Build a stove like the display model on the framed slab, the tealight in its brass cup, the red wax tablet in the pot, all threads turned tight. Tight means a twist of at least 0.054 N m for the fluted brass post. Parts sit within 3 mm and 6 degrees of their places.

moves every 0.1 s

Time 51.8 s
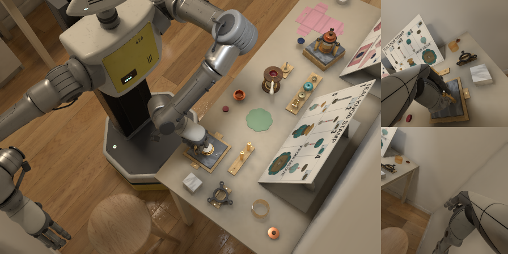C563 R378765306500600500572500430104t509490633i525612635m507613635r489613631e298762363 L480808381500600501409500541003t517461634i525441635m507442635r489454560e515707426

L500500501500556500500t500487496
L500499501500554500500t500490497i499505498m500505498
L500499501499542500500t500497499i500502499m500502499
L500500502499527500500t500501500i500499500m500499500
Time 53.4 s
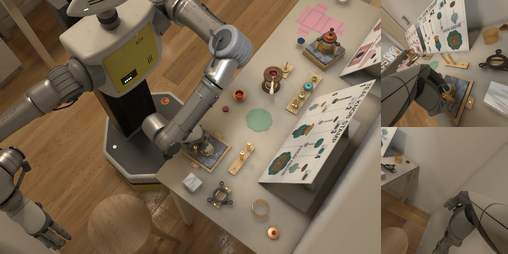C563 R378765306500600500572500430104t509490633i525612635m507613635r489613631e298762363 L480808381499600500405499469023t515469634i526430635m507430635r489456571e512716421

L500500501500443500500
L500500501500443500500e505523496
L501500502501443500500
L500499502500442500500
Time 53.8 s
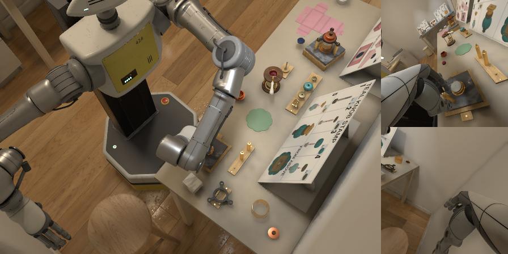C563 R378765306500600500572500430104t509490633i525612635m507613635r489613631e297762363 L480808381500600500459500409023t515469634i526430635m507430635r489456571e514725419

L501500501500442501500
L501499501500442501500
L501499502500443501500e530513522
L500499502499443501500t500499500i500502500m500501500
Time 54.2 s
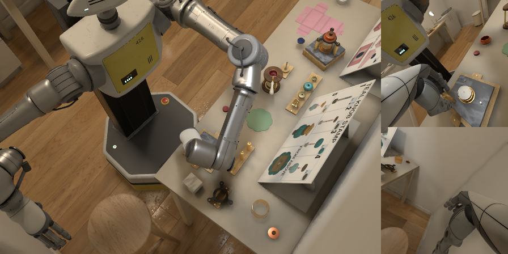C563 R378765306500600500572500430104t509490633i525612635m507613635r489613631e297762363 L480808381501600500550500413023t515469634i526430635m507430635r489456571e525732426

L501499501499443501500t501496500i500505500m500504500
L501499501499442501500m500504500
L501499502499442501500t501496500i500505500m500504500e532496541
L500499502499442502500t501496500i500505500m500504500
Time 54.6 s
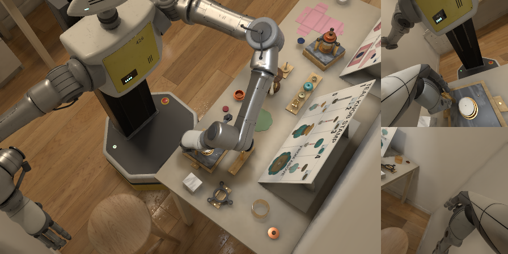C563 R378765306500600500572500430104t509490633i525612635m507613635r489613631e297762363 L480808381502600500598498478013t516465634i526436636m507434635r489456571e539732441

L500499502499442502500i500505500m500504500
L500498501499446502500t501497500i500506500m500505500
L500498501499466502500t500499500i500506500m500505500
L500498501499487501500t500501500i500506500m500505500
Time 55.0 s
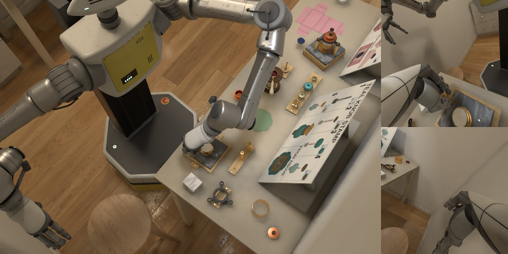C563 R378765306500600500572500430104t509490633i525612635m507613635r489613631e297762363 L480808381500600501592499539006t516463634i526442636m507440635r489456571e545724454

Lt500499500i499502499m500501500
Lt501493498i499503498m500502498r500500499
L501499502499504500500t501487496i498505497m500504497r500500497
L501499502499523500500t501487496i498506497
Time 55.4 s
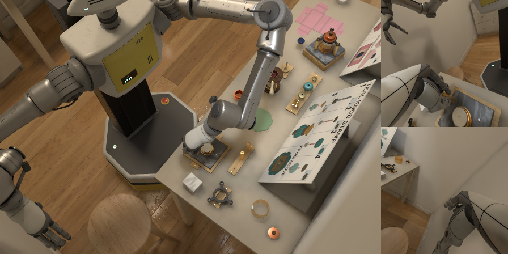C563 R378765306500600500572500430104t509490633i525612635m507613635r489613631e297762363 L480808381500600500593500537004t517461634i526442636m507440635r489456570e546724455

L500499501500544500500t501491497i498506498r500500497
L500499500500554500500t500491497r500500497
L499499500500557500500t501490497i498508498m499506498r500500497
L499499501500557500500t501488496i498509497m499506497r500500497e468506455
